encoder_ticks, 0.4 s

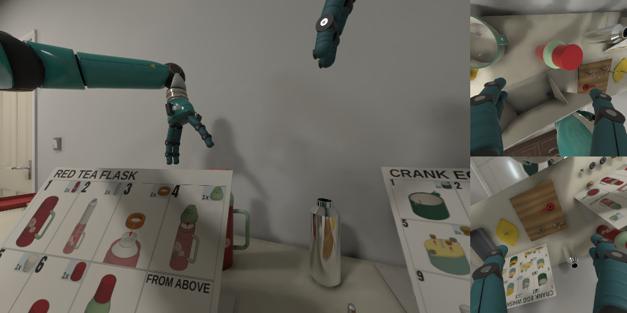R joints 117 31 -53 83 110 -115 -4, 371 25 410, 0 -1 -100, 0 100 -1, 126, tips 0 -75 146, 12 74 147, -12 74 147. L joints 79 97 -55 86 -60 97 -67, 420 436 304, 4 -30 -95, 15 -94 31, 126, tips 0 75 145, 12 -74 147, -12 -74 147. Torso joints 482. Base. Head 41 0. Camera 176 59 291, 75 66 0, 66 -75 0
3375,2395,1450,2989,3298,736,2004,126,0,-75,146,12,74,147,-12,74,147,2947,3155,1421,3031,1364,3149,1290,126,0,75,145,12,-74,147,-12,-74,147,482,0,0,2048,2514,2049

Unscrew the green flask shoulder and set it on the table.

3373,2395,1450,2989,3297,737,2003,126,0,-75,146,12,74,147,-12,74,147,3153,3060,1231,3000,1319,3176,1301,126,0,75,145,12,-74,147,-12,-74,147,483,0,0,2048,2514,2048
